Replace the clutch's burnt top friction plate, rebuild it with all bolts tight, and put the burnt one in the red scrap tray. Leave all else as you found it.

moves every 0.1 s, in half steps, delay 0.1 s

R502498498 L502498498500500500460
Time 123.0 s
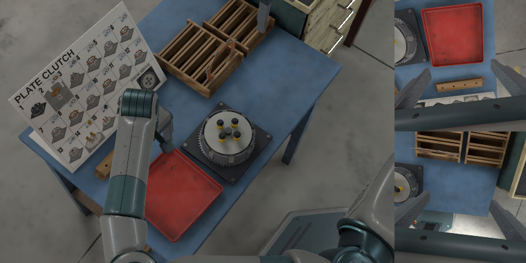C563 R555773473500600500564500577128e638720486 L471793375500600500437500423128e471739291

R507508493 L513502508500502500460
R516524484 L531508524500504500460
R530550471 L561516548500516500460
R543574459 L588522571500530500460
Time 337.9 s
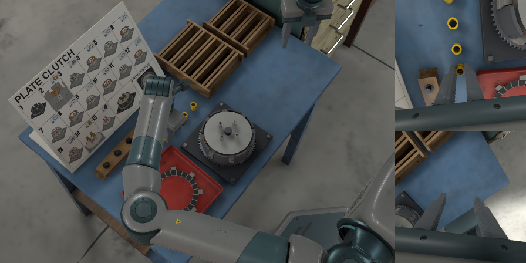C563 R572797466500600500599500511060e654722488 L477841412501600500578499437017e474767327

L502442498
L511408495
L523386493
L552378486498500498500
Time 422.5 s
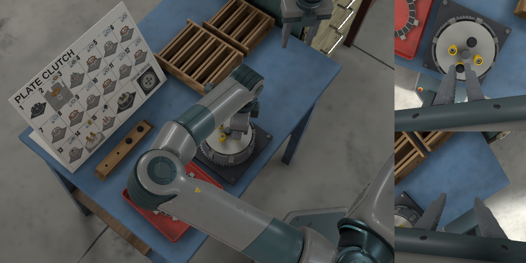C563 R572797466500600500599500511060e654722489 L529818404500600500506500600018e481732336

L500498496500486500491
L500498498500508500500
L500498498500530500500
L500498498500568500497e498510502
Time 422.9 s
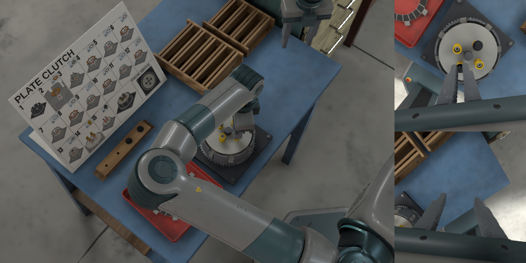C563 R572797466500600500599500511060e654722489 L529818404500600500491500600011e481731336

L500498498500600500497
L500498498500622500497
L500498498500630500497
L500498496502632500497e492524497
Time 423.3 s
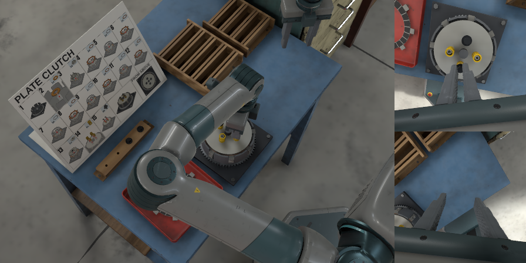C563 R572797466500600500599500511060e654722489 L529818404500600500539500592011e481733336

L500498496502634500497
L500498496500634500497
L500498496500634500500
L500498498500632500497e496522501
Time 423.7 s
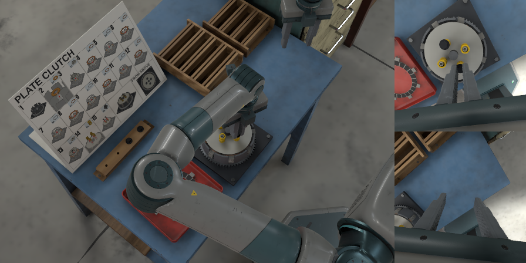C563 R572797466500600500599500511060e654722489 L529818404500600500593500537011e480737336

L500498496500632500500
L500498498500632500500
L500498496500634500500
L500498496500634500500e496518500
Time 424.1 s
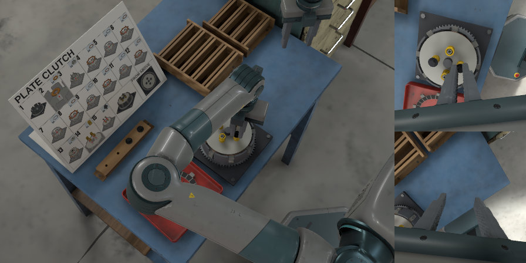C563 R572797466500600500599500511060e654723488 L529818404500600500592500461011e479741336

L500498496500634500500
L500498498500632500500
L500498498498632500500
L500498498498632500500
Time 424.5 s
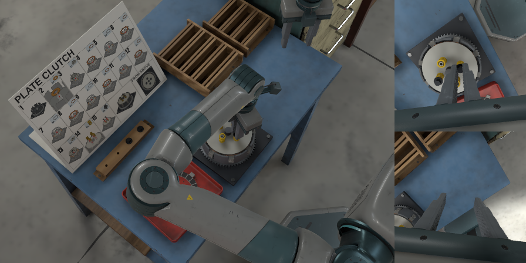C563 R572797466500600500599500511060e654723488 L529818404500600500537500407011e478744336

L500498498500634500500e498516502
L500498498500634500500
L500498498500634500500
L500498498500634500500
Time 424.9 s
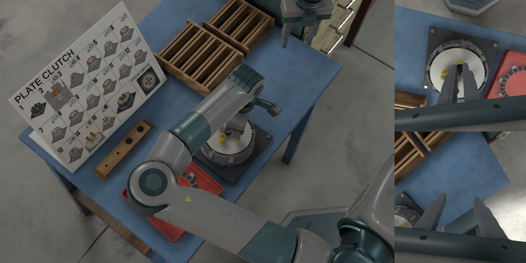C563 R572797466500600500599500511060e654722488 L529818404500600500460500408011e478747337

L500498498500632500500e498512500
L500500498500632500500
L500500498500632500500
L500498498500634500500
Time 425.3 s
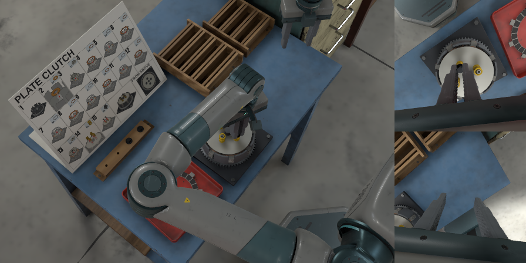C563 R572797466500600500599500511060e654723488 L529818404500600500407500463011e478749337

L500498498500626500500
L500498498500590500500
hold
hold
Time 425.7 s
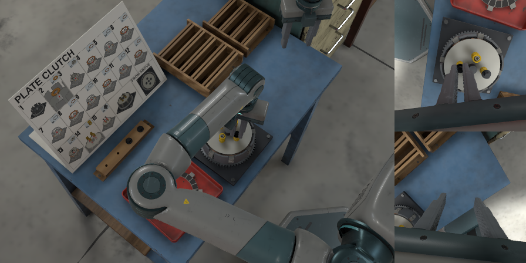C563 R572797466500600500599500511060e654723488 L529818404500600500406500534011e478752337

hold
hold
L500498498500488500507e500496500
L500498498500468500500
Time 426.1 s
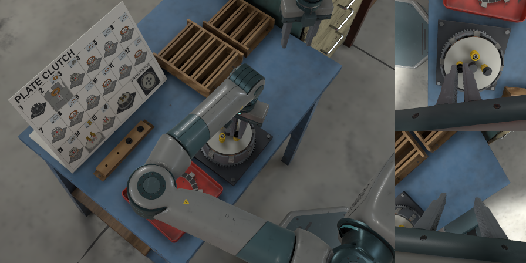C563 R572797466500600500599500511060e654723489 L529818404499600500408500540011e478752337

L500498498500430500500
L500500496502396500500
L500500496502372500500e500486496
L500498496500362500500
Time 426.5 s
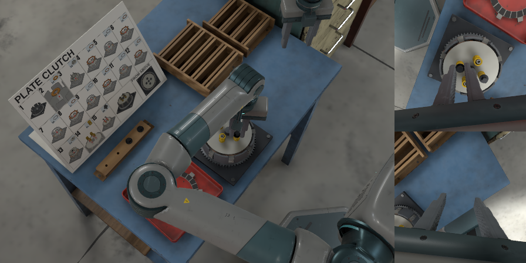C563 R572797466500600500599500511060e654722489 L529818404499600500400499498018e478751337

L500498498500358500500
L500496498500358500500
L500498498502360500500
L500498496500360500500e500488498
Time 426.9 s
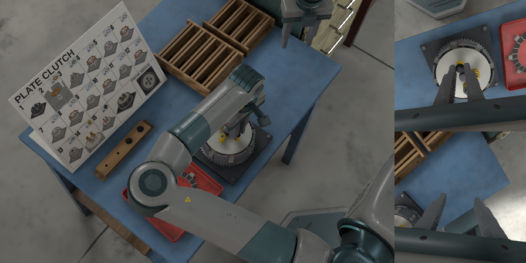C563 R572797466500600500599500511060e654723488 L529818404500600499434499425018e478748337

L500500496500360500500
L500498498500358500500
L502498498502360500500e502482498
L500498498502360500500
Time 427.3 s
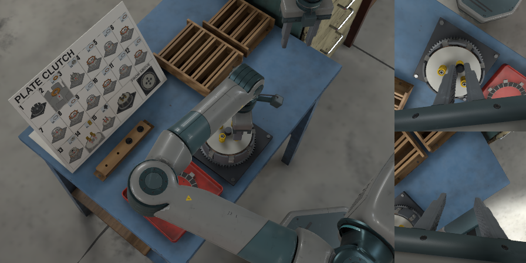C563 R572797466500600500599500511060e654722489 L529818404500600499511499401018e478746337

L500498498502360500500
L500498498500358500500e502484498
L500498498500358500500
L500498498500360500500
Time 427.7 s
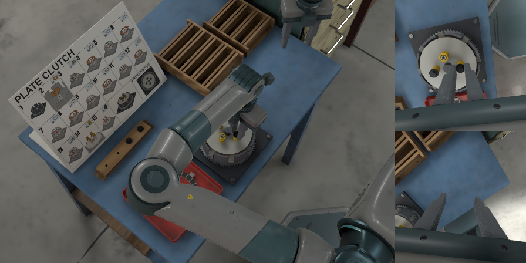C563 R572797466500600500599500511060e654722489 L529818404500600500581500441018e479743337

L500498498502360500500e504480499
L500498496502360500500
L500498496500360500500
L500498496500360500500
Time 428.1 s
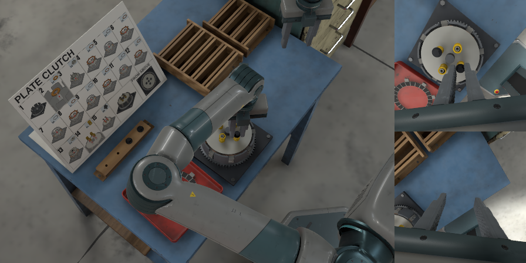C563 R572797466500600500599500511060e654723488 L529818404500600500598500520018e479739336

L500498498500358500500e506476501
L500498498500358500500
L500498498500360500500
L500498498500366500500
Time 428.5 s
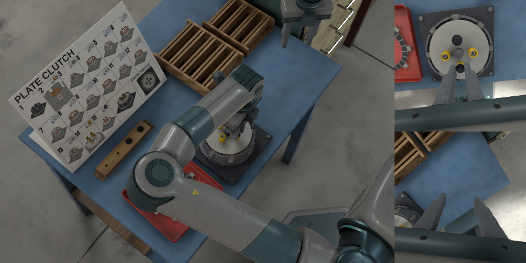C563 R572797466500600500599500511060e654722488 L529818404500600500560500580018e480735336

L500498498500392500500
L500500498500426500500
L500498498500460500500
L500498498500486500491
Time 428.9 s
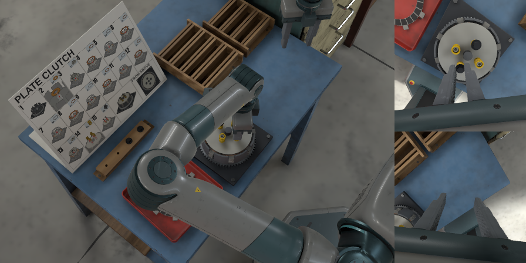C563 R572797466500600500599500511060e654723488 L529818404500600500494500600018e481732336

L500498496500508500500
L500498496500532500500
L500498498500566500497e498508502
L500498498500600500500
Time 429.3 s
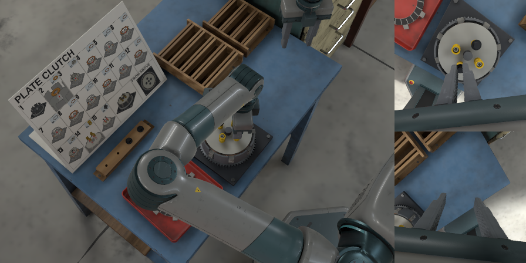C563 R572797466500600500599500511060e654723489 L529818404500600500500500600011e481732336

L500498498502622500497
L500498496502632500497
L500498496502632500497
L500498496500634500497e494522499
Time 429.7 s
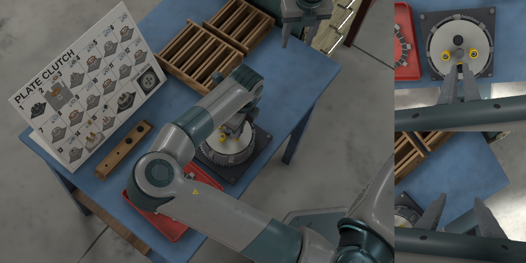C563 R572797466500600500599500511060e654722489 L529818404500600500565500576011e480735336

L500498496500632500497
L500498496500634500497
L500498496500632500497
L500498496500634500497e496522501
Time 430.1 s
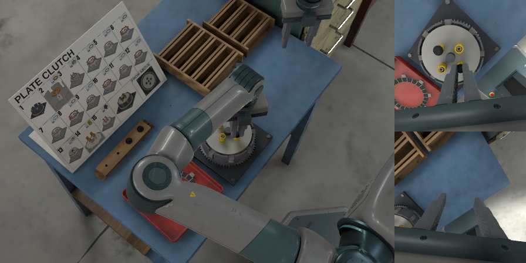C563 R572797466500600500599500511060e654722489 L529818404500600500600500508011e479739336

L500498496500632500500
L500498496500634500497
L500498496500632500497
L500498496500634500500e498518502
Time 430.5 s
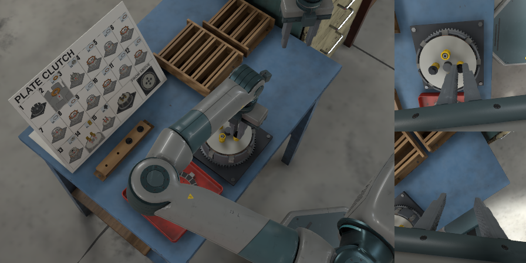C563 R572797466500600500599500511060e654722489 L529818404500600500576500435011e479742336

L499498496500632500497
L498498498500634500497
L498498498500632500497
L500500498500634500500e500514504
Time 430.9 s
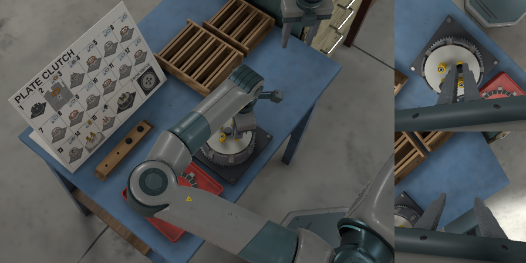C563 R572797466500600500599500511060e654723489 L529818404500600500508500400011e478745336

L500500498500632500500
L500498498500634502500
L498498498500632500500
L498498498500634500497
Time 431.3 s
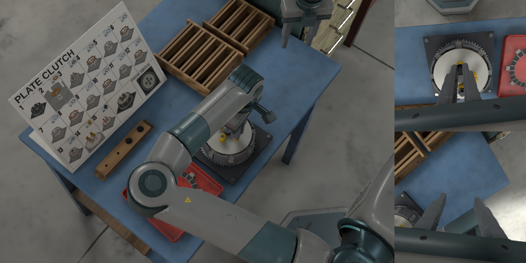C563 R572797466500600500599500511060e654722488 L529818404500600500435500424011e478748337

L498498498500632500497e500512502
L500500498502634500500
L500500498502632500497
L500498498502626500500
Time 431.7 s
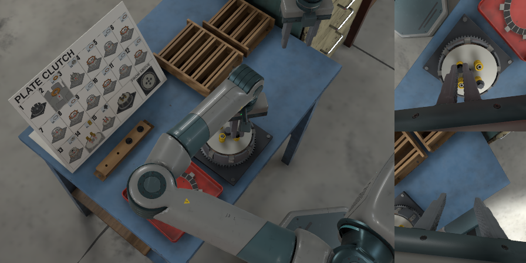C563 R572797466500600500599500511060e654723488 L529818404500600500400500492011e478750337

L500498498500590500500
L500498498500548500497
L500498498500516500497
hold
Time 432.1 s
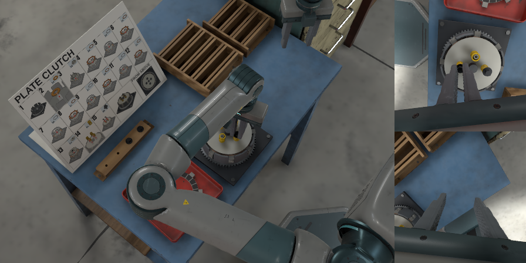C563 R572797466500600500599500511060e654723488 L529818404500600499408500540011e478752337

hold
L500498498502486500510
L500498498502466500507
L500498498500428500500e502492502
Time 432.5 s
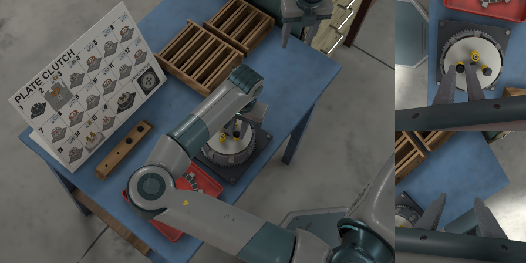C563 R572797466500600500599500511060e654723488 L529818404500600500407500537020e477752337

L500500498500396500500
L502498498500372500500
L500500496500362500500e502488500
L500498496500360500500
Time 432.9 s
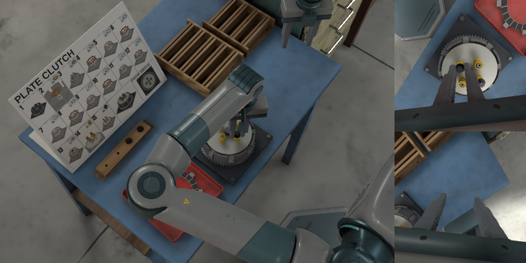C563 R572797466500600500599500511060e654722489 L529818404500600500402500478018e478751337

L500498496500358500500
L500498498500360500500e502486500
L500498498500360500500
L500498498500360500500
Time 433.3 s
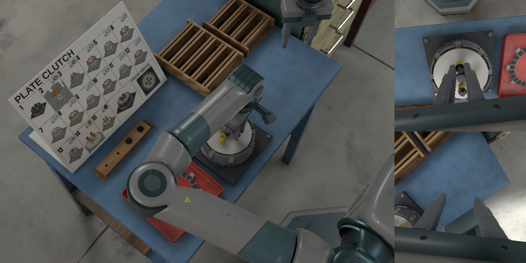C563 R572797466500600500599500511060e654722489 L529818404500600500450500413018e478748337

L500498498500358500500e502484498
L500498498500358500500
L500498498500360500500
L502498496502360500500
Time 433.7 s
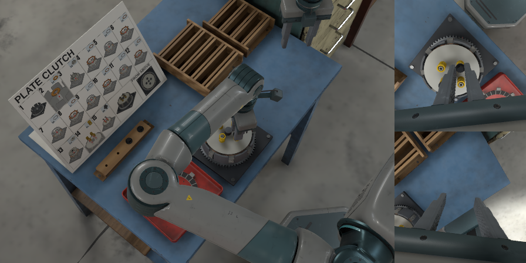C563 R572797466500600500599500511060e654723489 L529818404500600499531499405018e478745337

L500498498502360500500e502482498
L500498498502358500500
L500498498500358500500
L500498498500360500500
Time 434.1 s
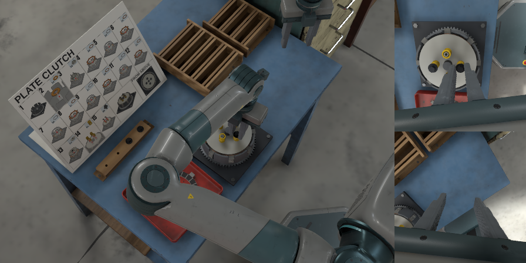C563 R572797466500600500599500511060e654722488 L529818404500600500591500459018e479742336

L500498496500360500500e506478501
L500498496500360500500
L500498496500360500500
L500498498500360500500
